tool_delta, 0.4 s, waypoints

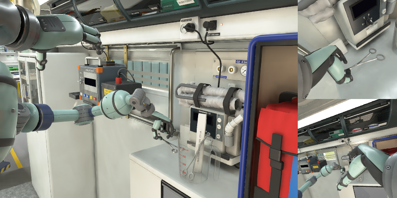R -171 5 519, -13 54 83, 82 -42 40, 96, tips 15 -12 123, 21 106 124, 4 106 125, -13 107 122. L 67 379 999, 8 99 -14, -90 1 -44, 12, tips 17 -27 107, 17 -64 108, 7 -45 63, -10 -43 56. Camera 436, 0 19 98, 100 0 0

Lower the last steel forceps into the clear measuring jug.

R500500500 L548525376504467538488t501489495i502513494m500500500r500500500
